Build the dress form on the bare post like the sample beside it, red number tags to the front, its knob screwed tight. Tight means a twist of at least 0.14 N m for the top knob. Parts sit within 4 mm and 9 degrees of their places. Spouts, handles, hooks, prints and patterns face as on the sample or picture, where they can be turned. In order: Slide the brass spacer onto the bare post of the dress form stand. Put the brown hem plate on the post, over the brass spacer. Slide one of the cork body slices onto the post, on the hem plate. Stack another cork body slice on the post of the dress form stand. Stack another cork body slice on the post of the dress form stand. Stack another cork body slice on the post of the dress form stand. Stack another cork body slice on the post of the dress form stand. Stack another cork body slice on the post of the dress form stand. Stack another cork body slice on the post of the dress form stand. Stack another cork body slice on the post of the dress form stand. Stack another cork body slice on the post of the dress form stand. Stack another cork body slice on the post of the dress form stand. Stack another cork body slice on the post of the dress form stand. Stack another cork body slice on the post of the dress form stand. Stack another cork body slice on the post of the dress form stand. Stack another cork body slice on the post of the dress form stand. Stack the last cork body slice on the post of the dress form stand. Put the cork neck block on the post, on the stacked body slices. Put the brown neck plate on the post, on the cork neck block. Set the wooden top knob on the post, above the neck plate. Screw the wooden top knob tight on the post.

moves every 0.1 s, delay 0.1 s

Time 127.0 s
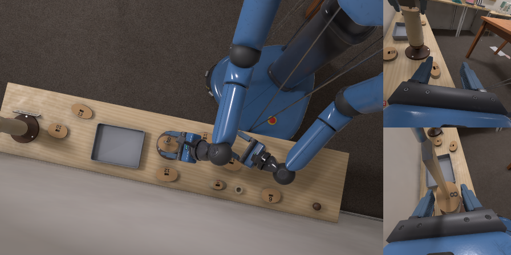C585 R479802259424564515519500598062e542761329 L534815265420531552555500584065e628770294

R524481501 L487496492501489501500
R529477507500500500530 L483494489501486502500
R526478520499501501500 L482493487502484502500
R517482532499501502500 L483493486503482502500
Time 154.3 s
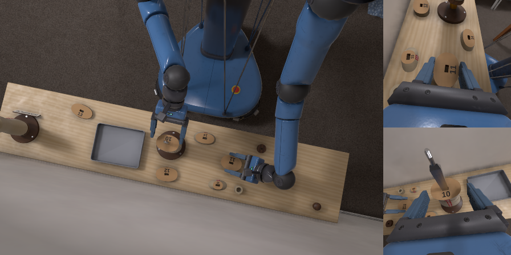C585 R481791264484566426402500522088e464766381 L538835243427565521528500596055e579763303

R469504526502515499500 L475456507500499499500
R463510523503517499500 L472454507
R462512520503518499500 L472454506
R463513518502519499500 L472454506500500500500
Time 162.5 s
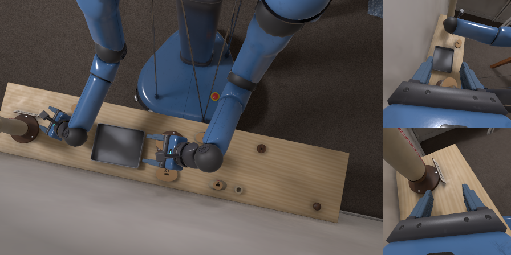C585 R364830283431565532542500591068e438769334 L469765254424564511514500599063e542768310

L496505493500499500500
L491512485500498500500
L486519476500498501500
L486526470501497501500
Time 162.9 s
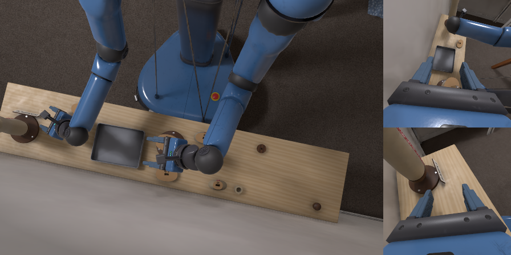C585 R365829283431564532542500591068e438769334 L469766252423563510513500599063e542768309

L497532473500497501500
L510537479500497500500
L521541485
L527544489499499499500
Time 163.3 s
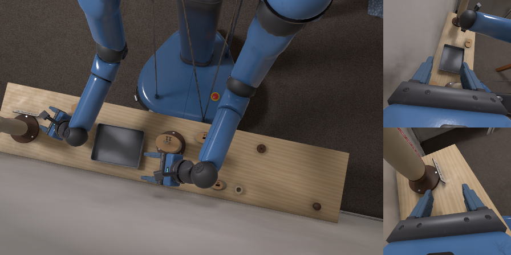C585 R364830283431565532542500591068e438769334 L466781239422562508509499600063e541767306

L528546490499498499500
L526546489499498498500
L517549491
L506551492
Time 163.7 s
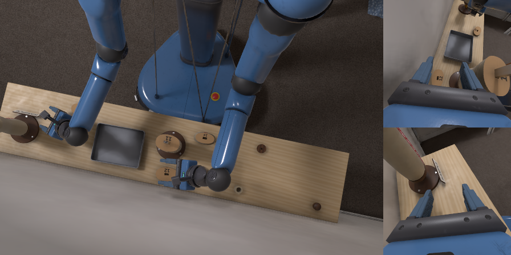C585 R364830283431565532542500591068e438769334 L477798235423563506507500600063e545768308

L499551493
L495548494
L495536496
L497524498
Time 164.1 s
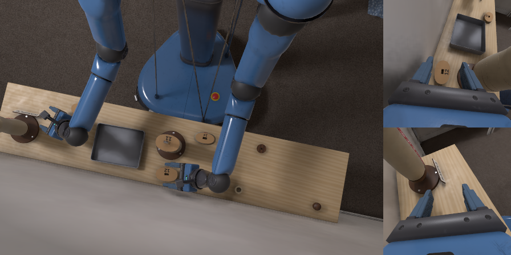C585 R364830283431565532542500591068e438769334 L479820232423564506507500600063e544767303

L499512499
hold
hold
hold
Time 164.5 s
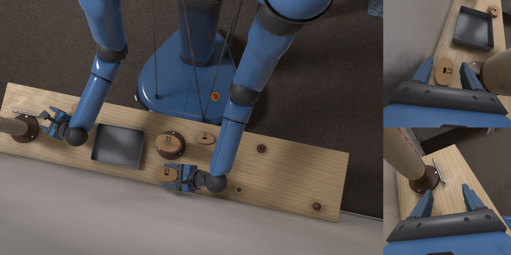C585 R364830283431564532542500591068e438769334 L478830231423564505507500600063e543766300

hold
L499499500
hold
hold
hold
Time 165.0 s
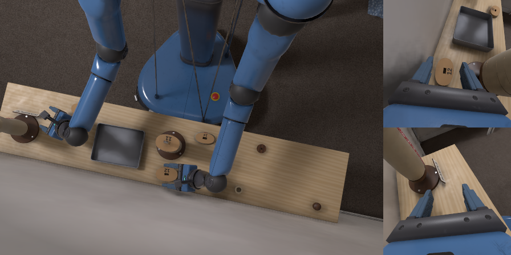C585 R364830283431564532542500591068e438769334 L478829231423564505507500600063e543766300

L498509500
L496518500
L496523501
L497524501
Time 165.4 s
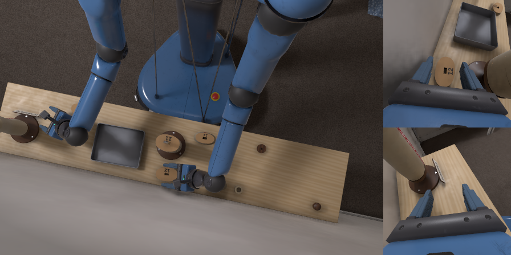C585 R364830283431564532542500591068e438769334 L477835231423564505507500600063e542765298

L498519500
L499513500
hold
L501501501
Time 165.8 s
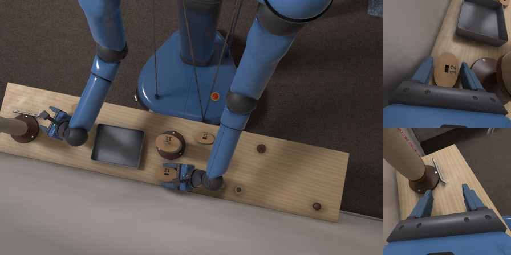C585 R364830283431564532542500591068e438769334 L476842231423564505507500600063e540763293

hold
L500500500500500500473
hold
hold
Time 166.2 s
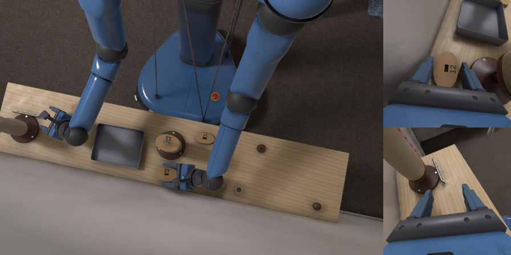C585 R364830283431564532542500591068e438769334 L476842231423564505507500600063e540763293

hold
hold
hold
hold
hold
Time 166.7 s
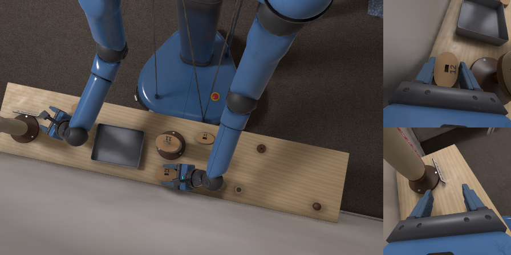C585 R364830283431564532542500591068e438769334 L476842231423564505507500600054e540763293

L500493500
L500485500
L500473501
L500463502501501502500
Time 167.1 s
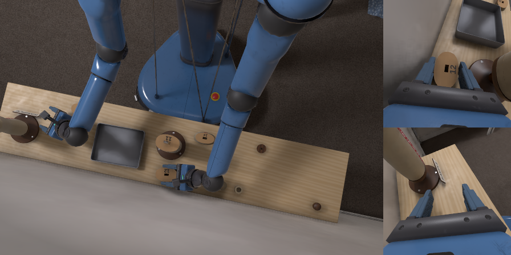C585 R364830283431564532542500591068e438769334 L476838231424564505507500600054e541764295

L501455503501501503500
L502449505501501503500
L500447506501502503500
L498447506501503503500
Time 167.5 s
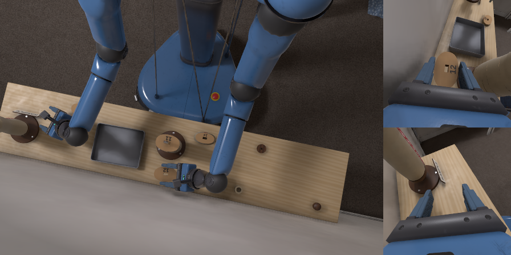C585 R364830283431564532542500591068e438769334 L476817232422562506508500600054e544767303

L497447506501503503500
L497448506501503503500
L498448508501503502500
L500448511501503501500
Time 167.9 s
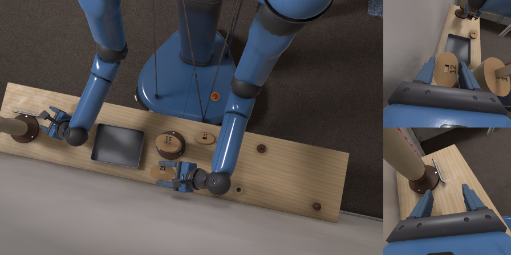C585 R364830283431564532542500591068e438769334 L475794235420559510512499599054e544767306

L503450516501504500500
L505452519500504499500
L506454521499503498500
L508458524499503498500
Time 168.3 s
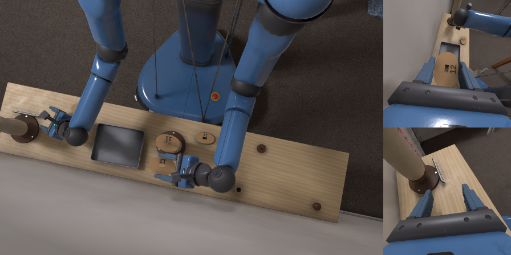C585 R364830283431564532542500591068e438769334 L477772242421560514516499599054e544767305

L508470529499502497500
L507484533499501497500
L505494529500501498500
L503500522500501499500
